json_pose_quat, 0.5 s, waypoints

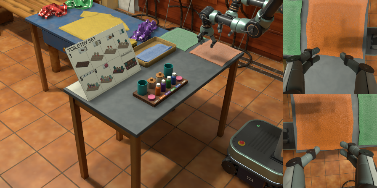R 520 -105 102, 6 30 -95, 100 0 7, 52, tips 0 -35 145, 12 34 147, -12 34 146. L 521 106 100, 6 -29 -95, -100 0 -7, 52, tips 0 35 145, 12 -34 146, -12 -34 146. Base. Camera -449 1777 1117, 54 -59 -60, -74 -68 1
{"right": {"position": [0.520, -0.105, 0.102], "rotation": [0.083, -0.696, -0.702, -0.130], "gripper": 0.052, "thumb": [0.000, -0.035, 0.145], "index": [0.012, 0.034, 0.147], "middle": [-0.012, 0.034, 0.146]}, "left": {"position": [0.521, 0.106, 0.100], "rotation": [0.081, 0.695, -0.703, 0.127], "gripper": 0.052, "thumb": [0.000, 0.035, 0.145], "index": [0.012, -0.034, 0.146], "middle": [-0.012, -0.034, 0.146]}, "base": [0.000, 0.000, 0.000]}

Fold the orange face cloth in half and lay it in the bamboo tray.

{"right": {"position": [0.521, -0.100, 0.022], "rotation": [0.063, -0.699, -0.706, -0.099]}, "left": {"position": [0.522, 0.102, 0.021], "rotation": [0.064, 0.700, -0.705, 0.096]}}
